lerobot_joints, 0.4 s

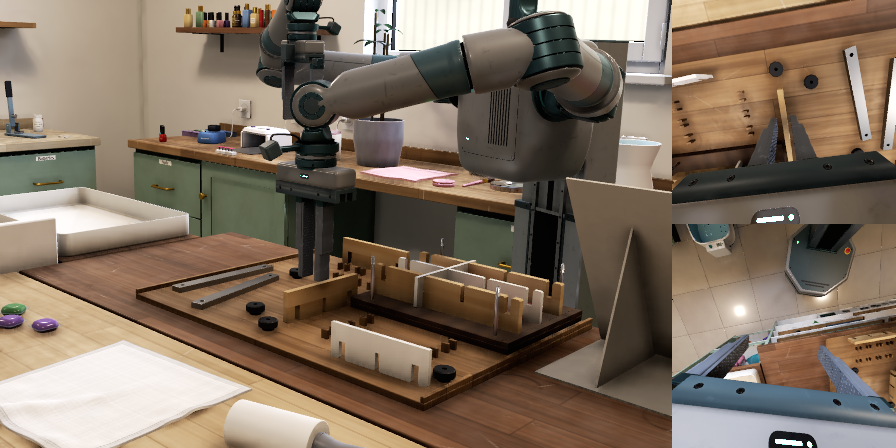R joints 91 46 -60 123 -71 115 -98, 468 -232 273, 0 0 -100, 0 100 0, 128. L joints 104 39 -117 81 -76 74 57, 699 316 83, 0 0 -100, 33 -94 0, 24. Torso joints 705. Base. Camera 1249 1432 425, -46 -87 -21, -89 46 3
{"right_j1.pos": 91.1, "right_j2.pos": 45.6, "right_j3.pos": -59.9, "right_j4.pos": 123.1, "right_j5.pos": -71.4, "right_j6.pos": 115.0, "right_j7.pos": -98.1, "right_grip.pos": 100, "left_j1.pos": 103.9, "left_j2.pos": 38.9, "left_j3.pos": -117.3, "left_j4.pos": 80.6, "left_j5.pos": -76.0, "left_j6.pos": 73.9, "left_j7.pos": 56.7, "left_grip.pos": 19, "t1.pos": 704.8, "forward.pos": 0.0, "left.pos": 0.0, "turn_left.pos": 0.0}

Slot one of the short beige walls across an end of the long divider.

{"right_j1.pos": 91.1, "right_j2.pos": 45.5, "right_j3.pos": -59.9, "right_j4.pos": 123.1, "right_j5.pos": -71.4, "right_j6.pos": 115.0, "right_j7.pos": -98.1, "right_grip.pos": 100, "left_j1.pos": 102.1, "left_j2.pos": 38.8, "left_j3.pos": -117.6, "left_j4.pos": 80.5, "left_j5.pos": -77.1, "left_j6.pos": 72.2, "left_j7.pos": 56.8, "left_grip.pos": 19, "t1.pos": 704.8, "forward.pos": 0.0, "left.pos": 0.0, "turn_left.pos": 0.0}
